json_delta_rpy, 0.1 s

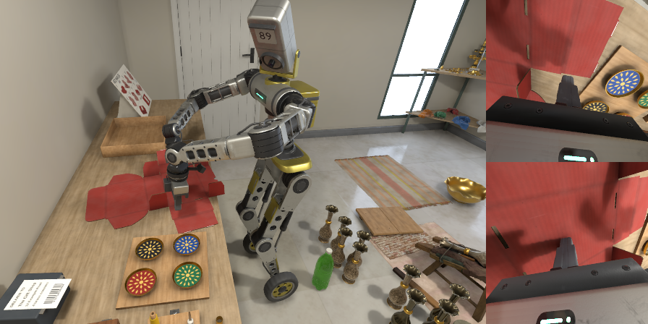R 468 19 16, -3 47 -88, -7 88 48, 0. L 507 255 68, 10 1 -100, -5 100 0, 0. Base. Camera 556 1011 706, -30 -80 -53, -94 33 3

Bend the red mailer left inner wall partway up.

{"left": {"position": {"x": -8.0, "y": 8.6, "z": -2.3}, "rotation": {"roll": -0.1, "pitch": -0.8, "yaw": 0.0}}}
